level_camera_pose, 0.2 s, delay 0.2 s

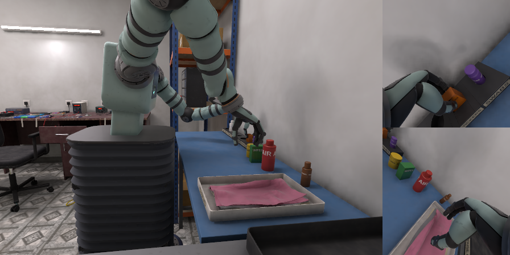R 170 157 588, 0 100 0, 100 0 8, 49, tips 12 9 104, 18 70 105, 4 70 105. L 325 249 1056, 0 100 0, -99 0 -12, 16, tips 13 -24 104, 18 -52 106, 3 -52 106. Base. Camera 308, 0 19 98, 100 -1 0
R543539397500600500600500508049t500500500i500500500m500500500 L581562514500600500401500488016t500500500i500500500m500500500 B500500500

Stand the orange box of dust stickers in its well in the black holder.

L581563514500600500401500488019t500502500i500497500m500498500
